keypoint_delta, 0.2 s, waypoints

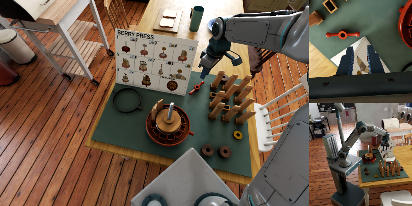R 227 525 441, -2 100 0, -68 -1 -73, 24. Base. Head 52 61. Camera 763, 0 87 49, 100 0 0

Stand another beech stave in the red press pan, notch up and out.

R541513526494500507506501497 B500500500
